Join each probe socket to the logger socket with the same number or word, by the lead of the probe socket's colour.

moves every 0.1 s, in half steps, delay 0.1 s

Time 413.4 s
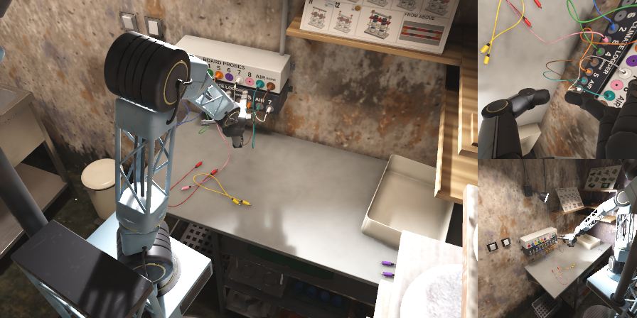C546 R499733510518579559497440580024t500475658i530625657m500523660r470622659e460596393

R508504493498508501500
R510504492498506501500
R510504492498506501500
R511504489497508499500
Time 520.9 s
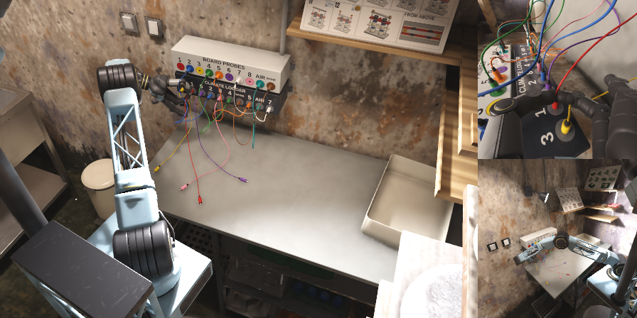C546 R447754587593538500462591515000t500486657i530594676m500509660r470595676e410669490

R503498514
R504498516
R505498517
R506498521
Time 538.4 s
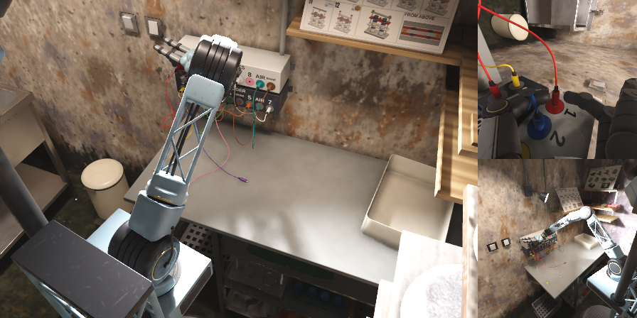C546 R435726595431549553454413519023t500475658i530621660m500521660r470619662e485634458

R498500494502504499500r500503497
R495502491504508499500t500501500r500503497
R493502488507512497500t500501500r500504496e501482480
R493502488507514497500
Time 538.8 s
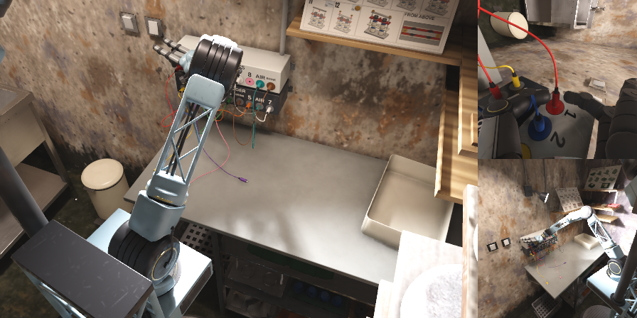C546 R435726594432548556454413520022t500476658i530621660m500521660r470616664e485633456

R494502490506512498500t500501500r500506495
R495502491504510499500
hold
Rr500505496
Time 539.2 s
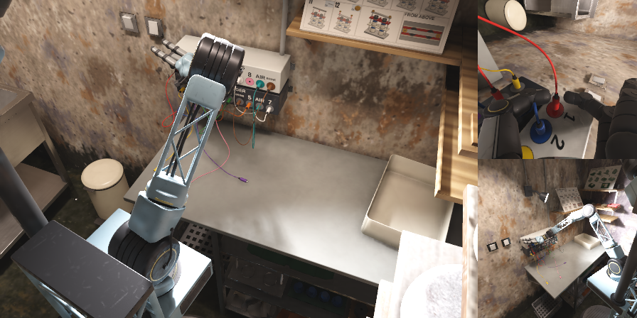C546 R434726592438547563455413520021t500477658i530621660m500521660r470617664e486630452

Rr500505496
Rt500503500i500503497m500497500r500506494
Rt500505500m500495500
hold
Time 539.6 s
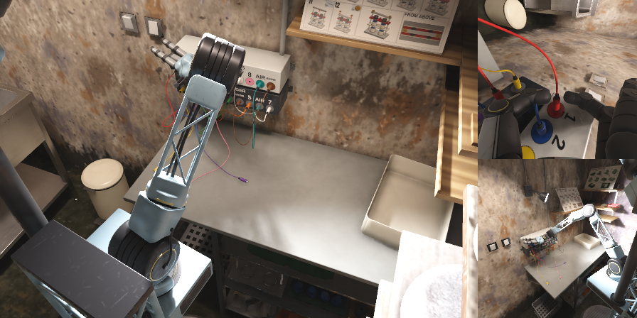C546 R433726592439547564455413520020t500477658i530621660m500520660r470621660e486630452

Rt500504500m500495500
Rt500503500m500495500
Rt500503500m500495500
Rt500504500m500495500
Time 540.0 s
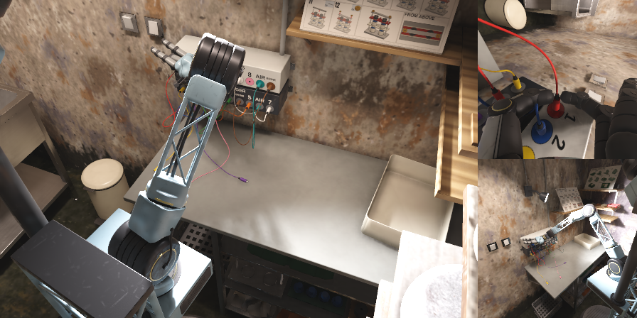C546 R433727592439547564455413520009t500482658i530620661m500515660r470619662e486630452

Rt500499500m500499500
Rt500505496i500502498m500491495r500504497
Rt500509494i500498502m500485491r500499501
Ri500494505r500495504
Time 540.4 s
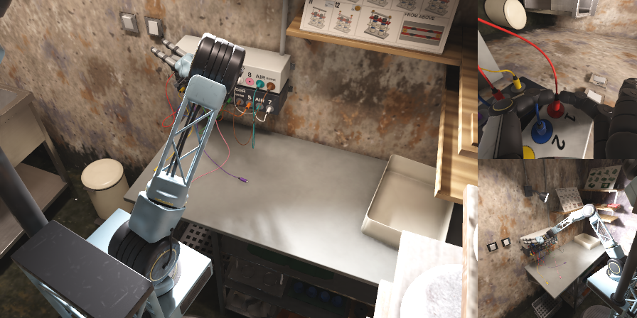C546 R433726592439547564455413520006t500483658i530620661m500512660r470619662e486630452

Rt500509495i500493506m500487492r500491507
Rt500508496i500492506m500488493r500491507
Ri500494504r500493505
Rt500508496i500495503r500495504
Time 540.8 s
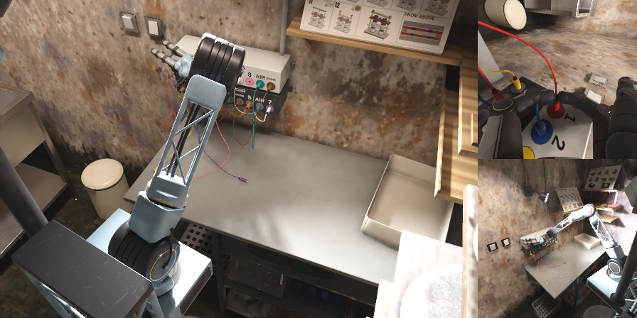C546 R433727592439547564455413520002t500485657i530613667m500510659r470613667e486630452

hold
Ri500495503m500487493
Ri500494504
hold
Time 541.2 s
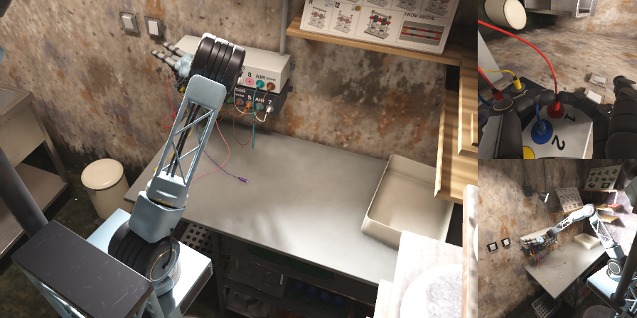C546 R433727592439547564455413520002t500485657i530607670m500510659r470607671e486630452

Rt500510495i500496502m500484491
Rt500512493i500499500m500481488
Rt500514492m500479486
R504498499t500517490i500498501m500475482
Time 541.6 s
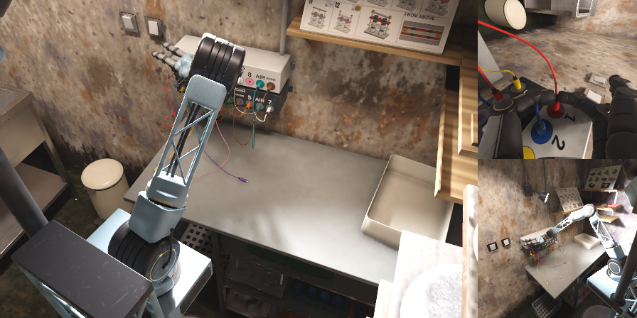C546 R433726592439547564455413520001t500485657i530601674m500509659r470606672e486630452

R508494499502500499500t500518489i500496502m500473480
R511494500m500472480
R510496505
R510496509t500518489i500498501
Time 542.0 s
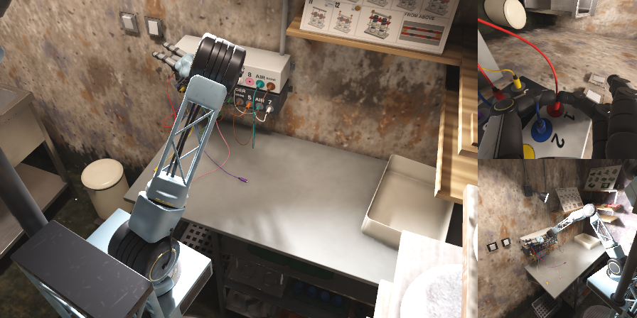C546 R434726591439546564455413519000t500486657i530599675m500510659r470606672e487629451

R511496511
R513496512
R511498513
R511498511
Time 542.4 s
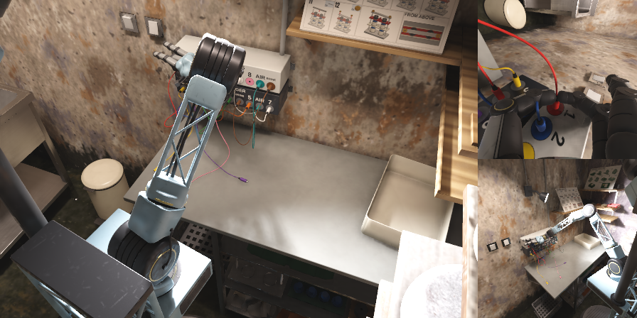C546 R435726592439546564455413520000t500486657i530598675m500509660r470606672e487630452

R512496515
R514496518
R514496520
R515496522
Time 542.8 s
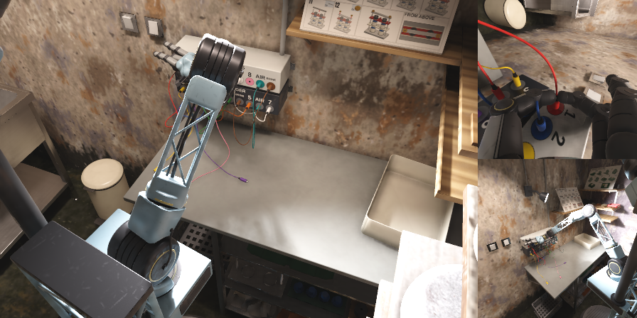C546 R435726592438546564455413520000t500486657i530597676m500509660r470606672e487630452

hold
hold
R506498510
R501500502500500500500i500499500
R500500500t500512492i500506496m500481486r500505496
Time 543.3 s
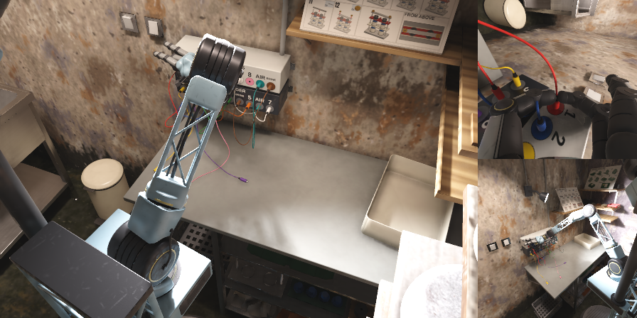C546 R435726592439546564455413520000t500486657i530597676m500509660r470606672e487630452

Rt500499498i500516490m500498496r500514490
Rt500490501i500521487m500511500r500513490
Rt500489501i500520486m500514500
Rt500488501i500515489m500514501
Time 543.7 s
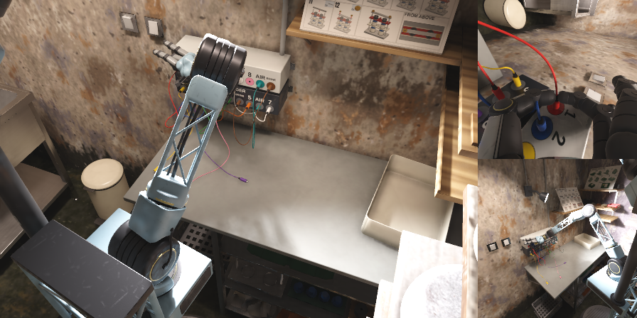C546 R435726592438546564455413520004t500484657i530610668m500511659r470613667e487630452

Rt500491501m500507501r500504496
Rt500493501m500502501r500506495
Rm500499500
Rt500498500r500506495
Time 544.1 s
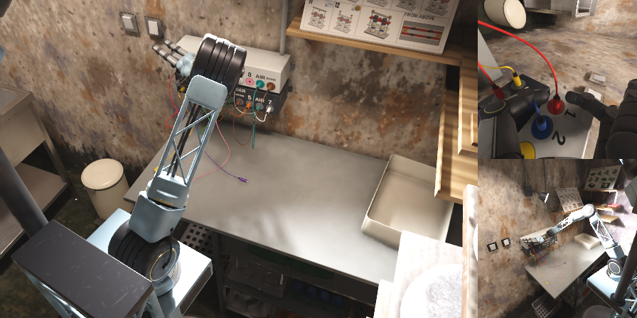C546 R435726593438546564455413520028t500473658i530625657m500524660r470614666e487630452

Rm500499500r500505496
Rt500501500r500505496
Rt500502500
Rt500503500r500505496
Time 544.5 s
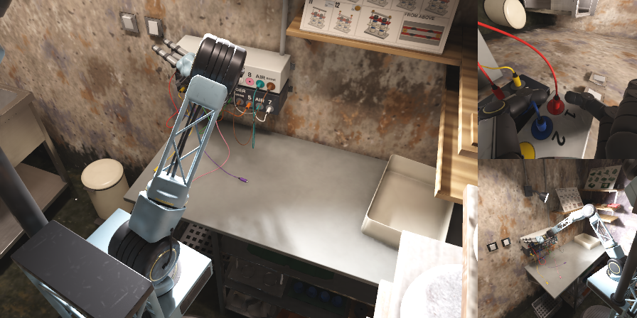C546 R435726593438546564455413520029t500471658i530625657m500523660r470617663e487630452

R503496490t500504500r500505495
R509492473
R505484447r500504496
R495478420
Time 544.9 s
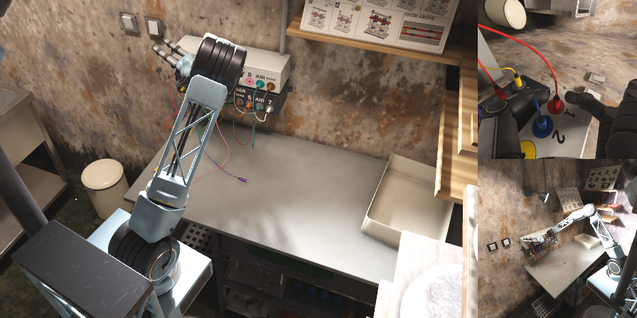C546 R435725590438546564455413520025t500474658i530625657m500523660r470620661e487629450

R475468398r500505496e481440424
R461462384r500505496
R454466387496504495500r500505496e454430409
R457484401489514489500r500502498e439434414
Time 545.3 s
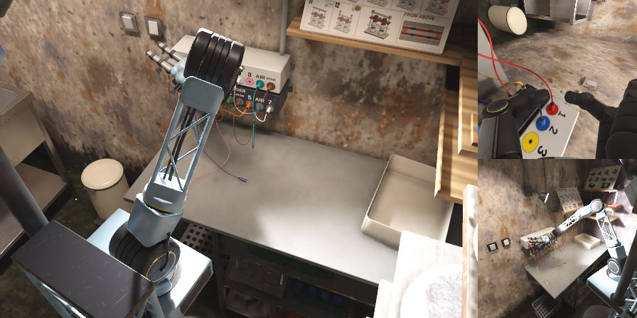C546 R431719571439546564455413519025t500475658i530625657m500523660r470623659e485617435

R461500416483520485500
R471508443483520485500
R483506468485516489500
R493506481486516491500
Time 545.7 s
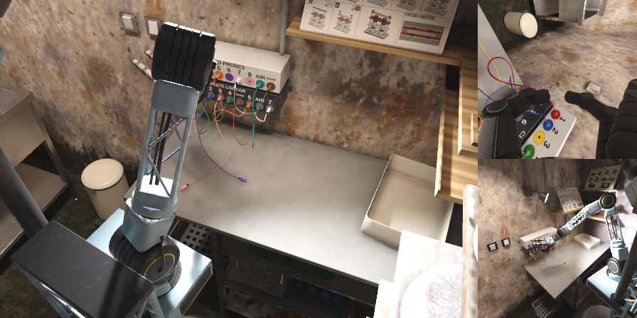C546 R424718553452557567451420533024t500475658i530625657m500523660r470625657e471605419

R493506483486516491500
R491504482487516490500
R492506484487516490500
R493506483487516490500
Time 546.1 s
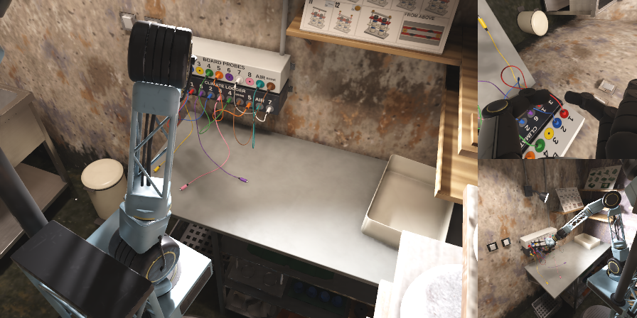C546 R423719549463566566450427546024t500475658i530625657m500523660r470625657e461601415

R492504486488512492500
R494504490492510495500
R499504492492510497500
R498504490492512497500
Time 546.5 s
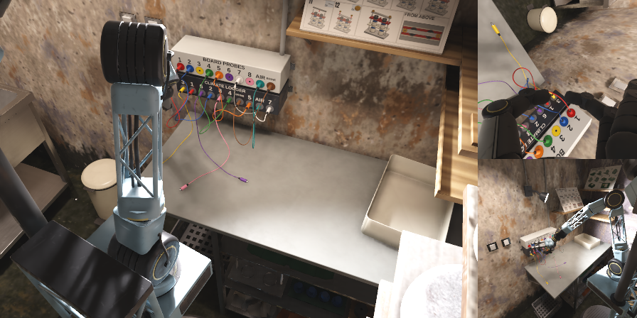C546 R422721547473573563451433556024t500475658i530625657m500523660r470625657e451599412

R494504490492510497500
R495504491494510496500
R497504493494510496500
R496504491492510497500
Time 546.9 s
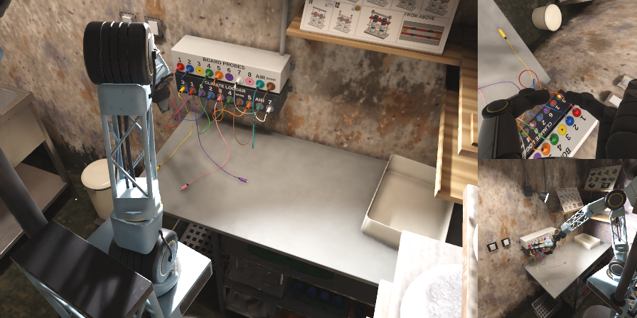C546 R421722545479576561454437563024t500475658i530625657m500523660r470625657e444598411

R496504491492510497500
R497504493492510497500
R496504491492510497500
R496504491494510496500
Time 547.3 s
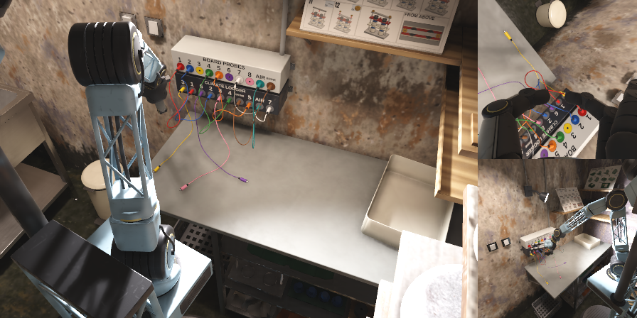C546 R421722543485580559457441569024t500475658i530625657m500523660r470625657e437597410

R494504490494514496500e480500497
R493506488492516497500
R492508486492518497500
R490510485492518497500
